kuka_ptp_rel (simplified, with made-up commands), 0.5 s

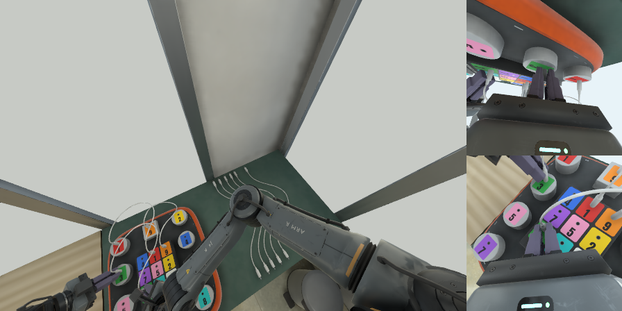R joints 63 -13 -116 91 -25 -59 -66, 300 274 942, 48 53 -70, 74 -67 0, 10. L joints 47 80 -85 96 -31 25 35, 406 379 934, 23 -62 -75, 94 34 0, 10. Torso joints 547. Base. Camera 225 -33 1670, 51 -27 -82, -46 -89 0

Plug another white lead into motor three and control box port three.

R: PTP_REL {A1 0.03, A2 -0.28, A3 1.57, A4 -0.46, A5 -1.62, A6 0.23, A7 0.00}
R: GRIP(0.0)
L: PTP_REL {A1 0.81, A2 0.08, A3 0.63, A4 -0.04, A5 -1.30, A6 0.10, A7 0.17}
L: GRIP(0.0)
SET_torso({t1 1.9})
